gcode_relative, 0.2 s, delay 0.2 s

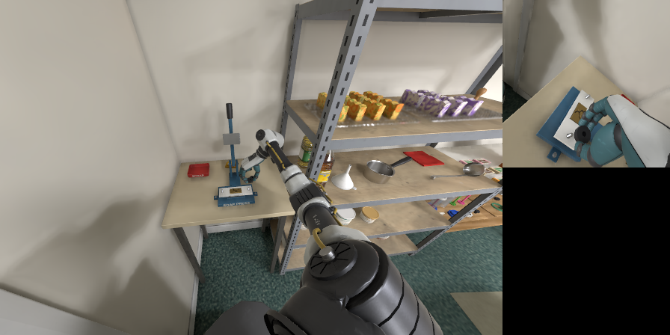R 493 -476 107, -1 1 -100, 56 83 0, 22, tips 15 26 124, 24 64 126, 6 63 125, -10 43 56, -22 42 51. Base. Head -44 38. Camera 61 -65 658, 56 -54 -63, -69 -72 1

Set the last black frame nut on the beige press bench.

G91 G1 X-1.3 Y-11.2 Z-2.5 A-0.1 B0.1 C-13.9 S6.9
